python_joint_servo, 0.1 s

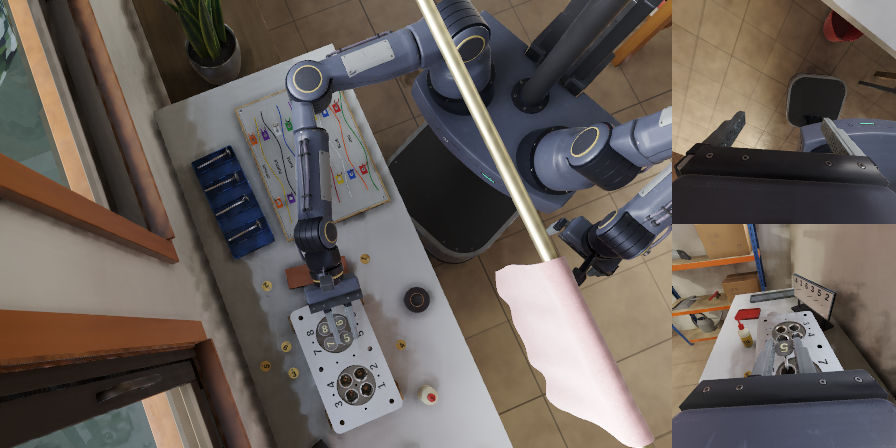R joints 24 84 71 71 -58 24 143, 685 66 193, 45 82 -36, 87 -49 0, 26. L joints 16 -17 4 136 -22 58 0, 232 290 214, 0 0 -100, 0 -100 0, 110. Torso joints 539. Base. Camera 690 42 1365, -14 -13 -98, -69 72 0
right.servo_j([0.417, 1.458, 1.247, 1.242, -1.010, 0.427, 2.501])
right.gripper.move(0.026)
left.servo_j([0.271, -0.293, 0.068, 2.381, -0.382, 1.014, -0.008])
left.gripper.move(0.110)
torso.move(0.539)
base.move(0.000, 0.000, 0.000)

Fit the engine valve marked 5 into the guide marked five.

right.servo_j([0.419, 1.466, 1.245, 1.242, -1.010, 0.423, 2.495])
right.gripper.move(0.000)
